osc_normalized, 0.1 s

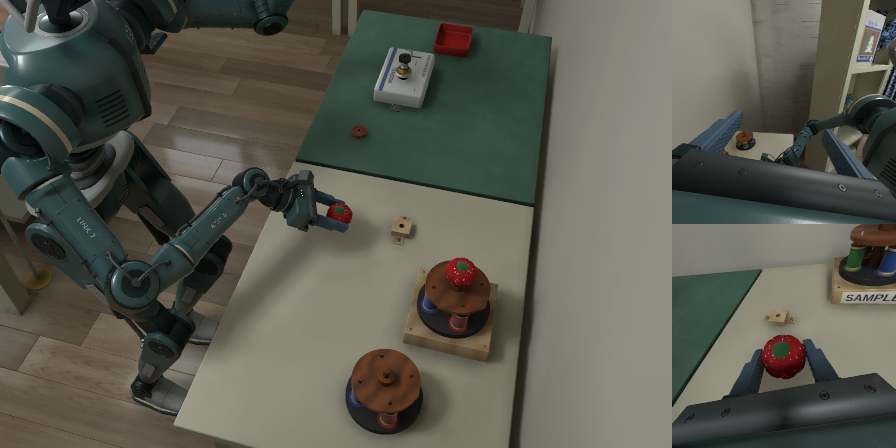R 561 -5 917, 79 31 -54, 37 -93 0, 54. L 404 157 1335, 10 -99 -7, -97 -8 -23, 110. Base. Camera 800 -884 1947, -18 63 -76, 96 27 0

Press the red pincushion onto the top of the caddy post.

[0.076, -0.133, 0.031, 0.002, -0.007, -0.046, 0.21, 0.000, 0.000, 0.000, 0.000, 0.000, 0.000, -1.00, 0.000, 0.000, 0.000]
